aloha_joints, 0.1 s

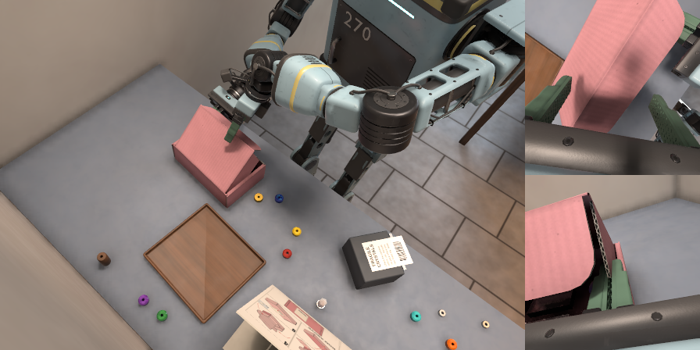R joints 5 26 -30 107 -48 -29 72, 481 -194 92, 98 12 -17, 12 -99 -3, 2. L joints 100 3 -107 93 69 -68 35, 440 -76 176, 35 -10 -93, -84 -47 -27, 96. Torso joints 516. Base. Camera 818 424 976, -37 -37 -86, -79 60 8
[1.738, 0.046, -1.870, 1.631, 1.200, -1.195, 0.606, 0.87, 0.086, 0.450, -0.527, 1.866, -0.833, -0.501, 1.260, 0.02, 0.516, 0.000, 0.000, 0.000]

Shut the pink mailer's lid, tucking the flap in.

[1.706, -0.013, -1.826, 1.395, 1.472, -1.241, 0.147, 0.87, 0.090, 0.455, -0.531, 1.866, -0.822, -0.502, 1.257, 0.00, 0.516, 0.000, 0.000, 0.000]
